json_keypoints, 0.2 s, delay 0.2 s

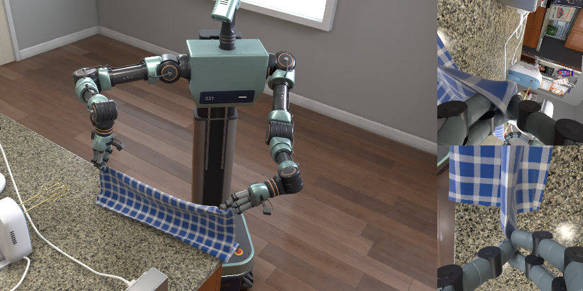R 394 -504 1064, -7 -11 -99, 86 -51 0, 0, tips 0 -4 144, 12 9 145, -12 4 148. L 687 -105 1080, 14 -94 -30, 26 -25 93, 0, tips 0 4 146, 12 -5 148, -12 -4 147. Camera 1742 -362 2061, -81 17 -56, 17 98 6
{"right": {"points": [402.9, -490.3, 1182.6, 385.8, -498.9, 1063.7, 402.9, -509.2, 1063.6], "thumb": [0.0, -4.4, 144.3], "index": [11.5, 9.2, 145.1], "middle": [-11.5, 4.3, 147.7]}, "left": {"points": [669.8, 8.2, 1115.5, 689.5, -107.6, 1089.3, 684.3, -102.5, 1070.6], "thumb": [0.0, 4.1, 145.6], "index": [11.5, -4.7, 148.2], "middle": [-11.5, -4.0, 147.1]}}

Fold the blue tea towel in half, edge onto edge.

{"right": {"points": [390.6, -472.0, 1160.9, 367.1, -481.6, 1043.2, 384.0, -492.5, 1042.4], "thumb": [0.0, 4.6, 140.2], "index": [11.5, 5.6, 143.7], "middle": [-11.5, -7.3, 142.1]}, "left": {"points": [656.9, 20.5, 1101.9, 672.4, -94.8, 1070.4, 668.7, -88.4, 1051.8], "thumb": [0.0, -9.2, 138.8], "index": [11.5, 7.9, 142.2], "middle": [-11.5, 7.2, 141.8]}}
